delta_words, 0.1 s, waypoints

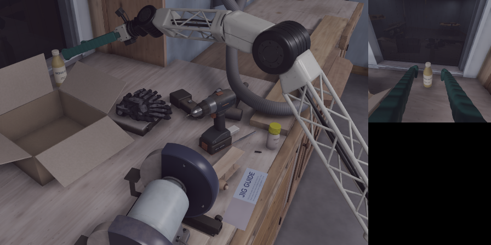R -454 628 1434, -83 43 36, 43 8 90, 96. Camera 822, 0 57 82, 100 0 0

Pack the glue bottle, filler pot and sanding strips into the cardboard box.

R left 30 down 48 away 3 tipaway 5
